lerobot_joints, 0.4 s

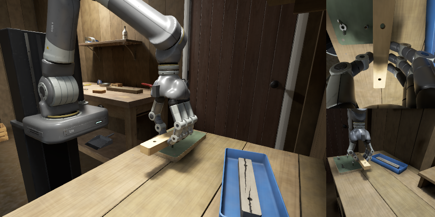R joints 2 14 10 111 -21 62 2, 545 55 101, 5 -1 -100, 99 -15 5, 30, tips 0 -27 175, 30 26 178, 0 26 178, -30 27 178. Torso joints 675. Camera 796 -390 310, -51 82 -25, 85 53 1
{"j1.pos": 1.6, "j2.pos": 13.8, "j3.pos": 9.8, "j4.pos": 111.0, "j5.pos": -21.0, "j6.pos": 62.0, "j7.pos": 2.1, "grip.pos": 20, "thumb_x.pos": 0.0, "thumb_y.pos": -27.2, "thumb_z.pos": 175.1, "index_x.pos": 30.3, "index_y.pos": 26.5, "index_z.pos": 177.6, "middle_x.pos": 0.0, "middle_y.pos": 26.5, "middle_z.pos": 177.8, "ring_x.pos": -30.3, "ring_y.pos": 26.7, "ring_z.pos": 177.7, "t1.pos": 675.3}

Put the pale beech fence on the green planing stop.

{"j1.pos": -6.8, "j2.pos": 14.9, "j3.pos": 13.4, "j4.pos": 110.0, "j5.pos": -22.8, "j6.pos": 62.6, "j7.pos": 11.5, "grip.pos": 10, "thumb_x.pos": 0.0, "thumb_y.pos": -9.7, "thumb_z.pos": 169.0, "index_x.pos": 30.3, "index_y.pos": 16.7, "index_z.pos": 174.8, "middle_x.pos": 0.0, "middle_y.pos": 15.7, "middle_z.pos": 174.8, "ring_x.pos": -30.3, "ring_y.pos": 17.0, "ring_z.pos": 174.9, "t1.pos": 675.3}
